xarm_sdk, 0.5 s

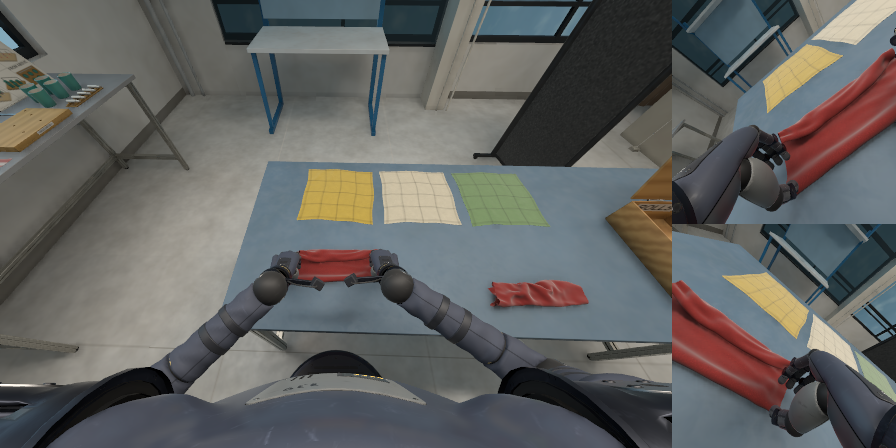R 418 -122 47, 7 0 -100, 100 -2 7, 32, tips 15 24 124, 21 70 125, 4 71 125, -13 69 122, -28 71 110. L 410 127 49, 6 0 -100, -100 2 -6, 30, tips 15 -25 124, 21 -70 125, 4 -71 126, -12 -69 122, -28 -71 109. Base. Head 0 54. Camera 123 0 715, 58 0 -81, 0 -100 0
right.set_servo_cartesian([417.9, -121.6, 46.9, 176.3, -0.2, 89.0])
right.set_gripper_position(282)
right.move_thumb(15.1, 23.9, 123.7)
right.move_index(20.8, 70.3, 124.9)
right.move_middle(4.0, 71.3, 124.8)
right.move_ring(-12.5, 68.7, 121.8)
right.move_little(-27.8, 70.6, 109.5)
left.set_servo_cartesian([410.4, 126.5, 49.1, -176.5, 0.0, -90.9])
left.set_gripper_position(267)
left.move_thumb(15.4, -25.2, 124.0)
left.move_index(21.0, -70.0, 125.3)
left.move_middle(4.2, -70.7, 125.5)
left.move_ring(-12.2, -68.9, 121.7)
left.move_little(-27.7, -70.9, 109.3)
base.move(0.0, 0.0, 0.0)
head.move(0.0, 54.3)

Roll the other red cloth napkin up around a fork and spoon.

right.set_servo_cartesian([411.8, -118.5, 17.8, 175.5, -0.2, 89.1])
right.set_gripper_position(206)
right.move_thumb(15.2, 26.5, 124.4)
right.move_index(20.7, 66.6, 125.7)
right.move_middle(4.0, 66.9, 125.6)
right.move_ring(-12.5, 67.6, 121.8)
right.move_little(-27.0, 69.8, 109.5)
left.set_servo_cartesian([400.3, 127.6, 18.1, -175.4, 0.0, -90.8])
left.set_gripper_position(183)
left.move_thumb(15.4, -31.5, 122.9)
left.move_index(21.0, -64.6, 124.0)
left.move_middle(4.2, -66.4, 124.2)
left.move_ring(-12.3, -67.9, 121.7)
left.move_little(-27.6, -69.6, 109.3)
head.move(-0.1, 54.3)
